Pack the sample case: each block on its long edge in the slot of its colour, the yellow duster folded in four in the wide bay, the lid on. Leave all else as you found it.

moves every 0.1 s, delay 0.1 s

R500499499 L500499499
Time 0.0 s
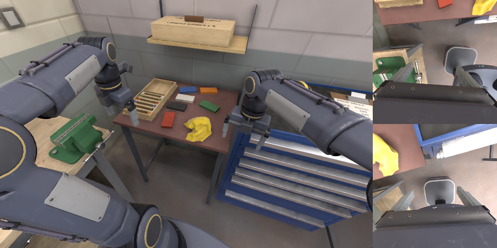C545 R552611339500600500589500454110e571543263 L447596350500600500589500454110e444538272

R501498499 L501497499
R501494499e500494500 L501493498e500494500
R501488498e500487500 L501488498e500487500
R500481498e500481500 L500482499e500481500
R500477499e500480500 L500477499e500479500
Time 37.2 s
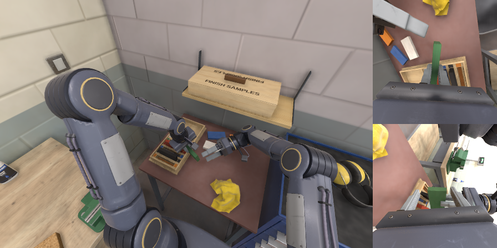C545 R525658350414544473466412466077e581588302 L506656363525595520427532440016e455544310

R506514486514493489500 L481504536492487507500
R508514494514493488503 L479504540491486508500
R509515503514494488500 L477505541491486508500
R510514508515494489500 L478505539492486508500
R511514513514493489500 L480507535493487507500
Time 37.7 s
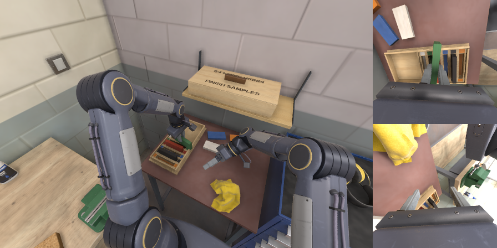C545 R529666345429567478455433440077e578577297 L496659382510599509440513421016e461551323

R512514518514493488500 L484509530494489506500
R512514521514494488500 L490512518497493504500
R513514524515494488500 L496512506499497502500
R514514526515494488500 L500507499
R514514527515493489500
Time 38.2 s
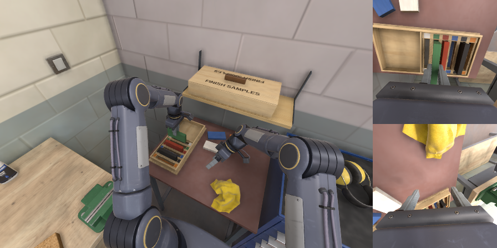C545 R535674355447584491453462421080e572577298 L488665395500600500453500412016e465561334

R514514527514493489500 L501499499
R515514530514494489500
R518517536513495489500
R521518540511496491500
R522517540507497495500
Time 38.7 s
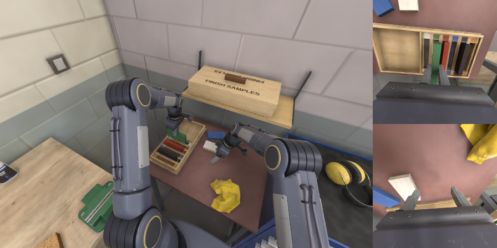C545 R543683372465593509459493409080e567583302 L488666395500600500453500412016e466561334

R521513537
R516508527
R509503516
R504499507
hold
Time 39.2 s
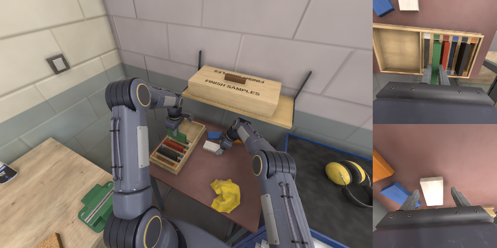C545 R551689389469594513461500408080e567604308 L488666395500600500453500412016e466561334

hold
hold
R500502498 L500505499
R500506498 L500512499
R501510498 L500520499
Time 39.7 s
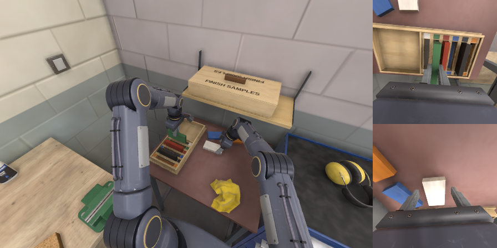C545 R551690390469594514461500408080e567605309 L488667395500600500453500412016e466562335

R501510499500500500460 L500523499
R500510498500500500460 L500520499
R500508498500501500460 L500514499
L500512499
R501500498500500500460 L500513498
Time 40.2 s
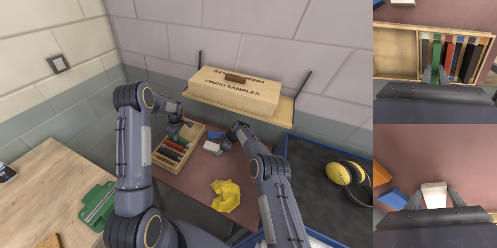C545 R551695390469594514460500408061e567609309 L488677395500600500453500412016e467567339

R501499498500500500460 L500513499
R500499498501500500490 L500511499
R500499498501500500490 L500506499
R500499499500500500490
hold
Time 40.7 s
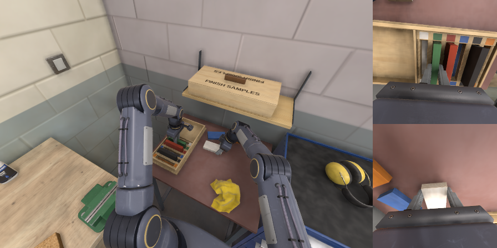C545 R551695390469594514460501408056e567609309 L488683395500600500453500412016e467570341

hold
hold
R500499498
hold
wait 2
R500493498 L500501498500500500510
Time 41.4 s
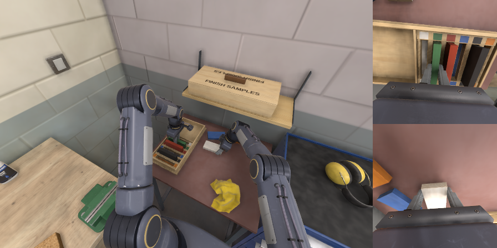C545 R551695390469594514460500408056e567610309 L488683395500600500453500412016e467570341

R499486497 L500501498500500500507
R495479489
R489477478 L500500498
R481478466498500502500 L500495498
R475481458496500505500 L501487499500500500515e503495496
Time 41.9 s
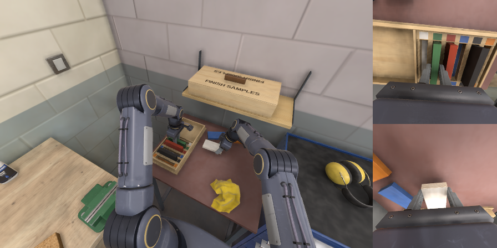C545 R549688386469594514460500408056e567598307 L488683395500600500453500412026e467570341

R473483462493500510500 L501475499e501488492
R475484471490500514500 L502466498e497483487
R478486480489500515500 L503459492502502498500e492476480
R479487484489500516500 L506458484504505496500
R480486486489500516500 L508465474507508493500
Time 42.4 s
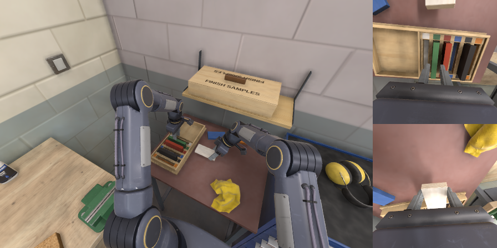C545 R536679369453588502461481410056e570585302 L488670394501600501452501412032e466562335

R482486487489500516500 L511477467509510492500
R482487488489500516500 L512481464510510491500
R482487488489500516500 L512482464510510491500
R482486488489500515500 L512482464510511491500
R482485488490500515500 L512483464510511491500
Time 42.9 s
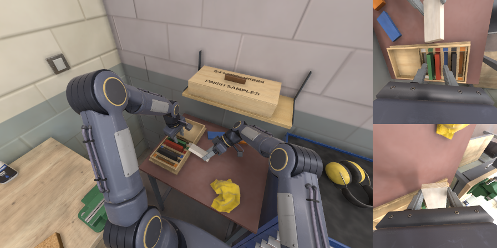C545 R526673363430570485471453417056e575592304 L494657378516597516440522423041e456548317

R483485488490500515500 L512483464509511491500
R482485488489500516500 L512482463509511491500
R484486490490500514500 L511484467509509491500
R487488491492500512500 L510487472507508493500
R491491493494500509500 L507490480505506495500
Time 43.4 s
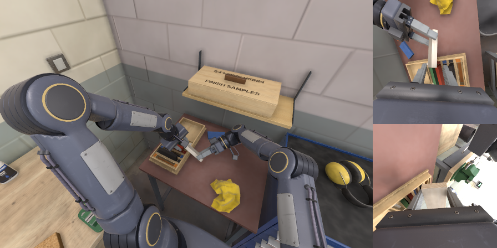C545 R518666358416547474485433427056e578599306 L500648362534590527432543440041e448541297

R494494495496500506500 L505493487503504497500
hold
R499498498 L501499497
hold
hold
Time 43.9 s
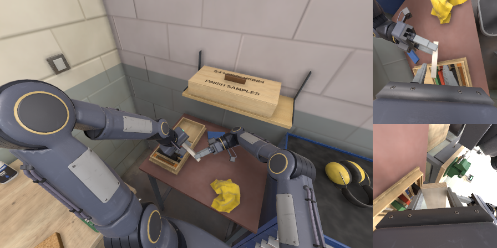C545 R514663356411535471493426433056e578602307 L503645355542586530431551449041e446540291

L503504500500500499500
L507511502
L511519505
R501499499500500501500 L513523507501500500460
L511520505
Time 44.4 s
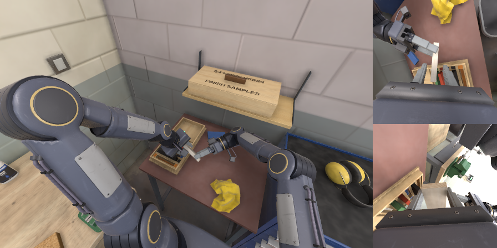C545 R514662356411535471493426433056e578602307 L505650356542585530432552449041e447541298

L508514503
L504506501
R500499498500500500521
hold
L500500499
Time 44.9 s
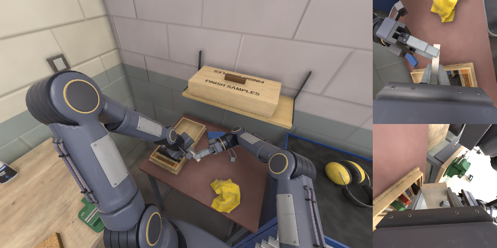C545 R514663356411535471493426433056e579602307 L509656358543585531432552449016e450544307

L500500499
hold
hold
R501499499
R506498500
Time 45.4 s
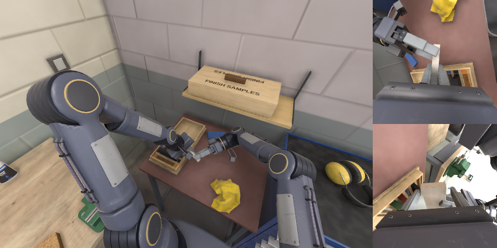C545 R514662356411534471493426433077e579602307 L509657358543585531432552449016e450544307

R513496502
R524494506
R529496508 L500499499
R522504505 L499499503498499500500
R510510501 L497500508495498500500
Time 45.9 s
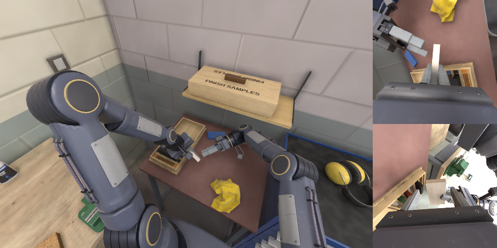C545 R524661359411534471493426433077e581604306 L509657358542585530432552449016e450544307

R502507499 L494501516492497500500
L492502523489496499500
L490502529486494499500
L488502533484494500500
L488502533483494500500
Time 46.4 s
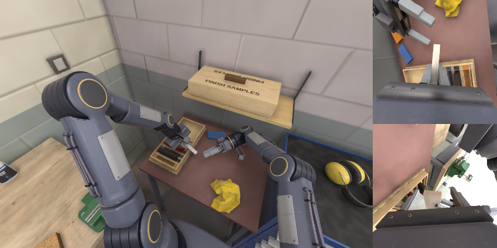C545 R525664359411534471493426433077e582607307 L505658368542589518436543437016e449548314

L489502533483493500500
L489502533483493500500
L489501533484493500500
L489501533484494499500
L490501533484494499500
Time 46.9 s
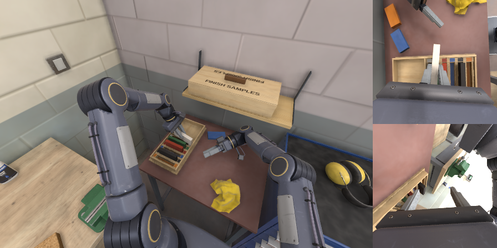C545 R525664359411534471493426433077e582607307 L498659387542591494445520419016e451560330

L490505531485494500500
L492508526488495500500
L495511515493497500500
L498511505
L500506500
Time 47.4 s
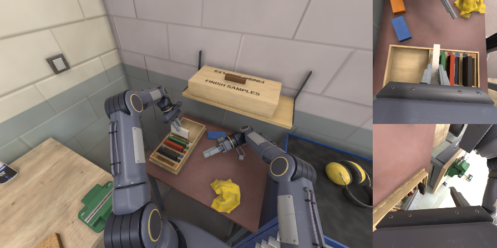C545 R525664359411534471493426433077e582607306 L493664401544586476453500412016e455578344

L500501499500500500500
hold
hold
L501505499
L500512499
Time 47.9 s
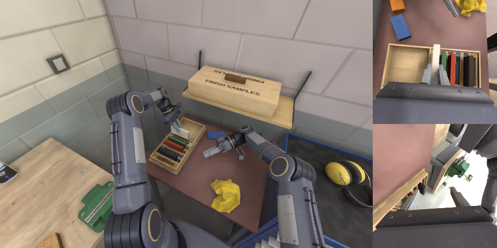C545 R525664359411534471493426433077e582607306 L493665401544586476453500412016e455580345

L500519499
L500522499501499500500
L500520499e505511506
L500515498e505509505
L501512498
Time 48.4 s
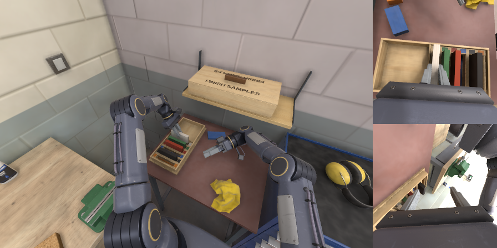C545 R525664359411534471493426433077e582607306 L493675402545587477454500411016e455584348

L500512498
L500512499
L500512499
L501507499
hold
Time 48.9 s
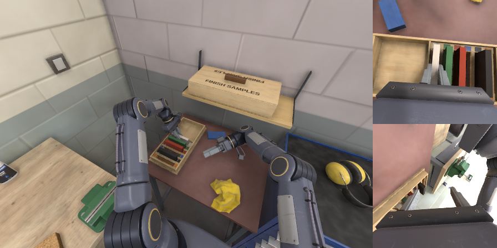C545 R525663359411534471493426433077e582607306 L493682401545587477454500411016e456588349

hold
hold
L500499499
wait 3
L501499498500500500510
L501499498500500500507
hold
hold
